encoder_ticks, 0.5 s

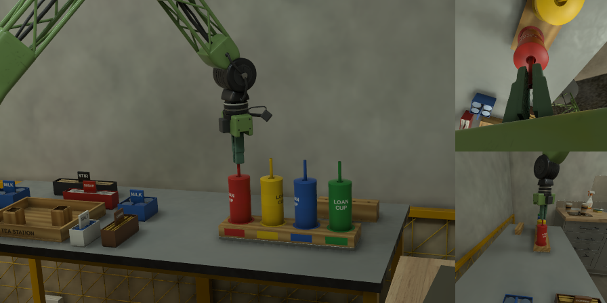R joints -7 40 104 0 36 8, 842 91 195, 0 0 -100, -3 -100 0, 7. Torso joints 727. Base. Camera 192 -1573 675, 34 91 -24, 93 -36 -5
1973,2506,3232,2050,2454,2142,7,727,0,0,2048

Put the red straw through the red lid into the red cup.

1972,2518,3236,2050,2437,2143,7,727,0,0,2048
